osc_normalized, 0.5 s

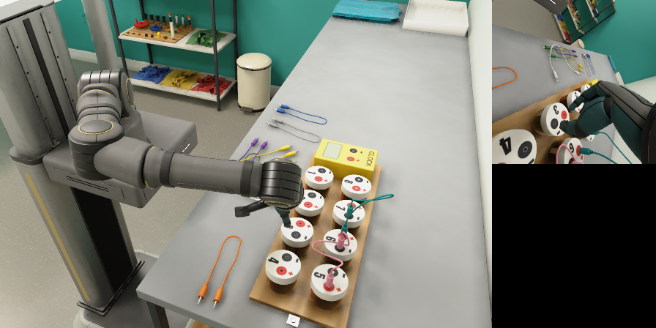R 516 -55 138, 19 6 -98, -32 95 0, 13, tips 13 21 104, 13 58 106, 5 37 62. Base. Camera 653 -598 730, -30 71 -63, 92 38 -1

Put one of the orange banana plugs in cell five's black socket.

[-0.221, -0.158, -0.070, -0.286, 0.386, 0.620, 0.67, 0.000, 0.000, 0.000, 0.000, 0.000, 0.000, 0.000, 0.000, 0.000, 0.000, 0.000, 0.000]
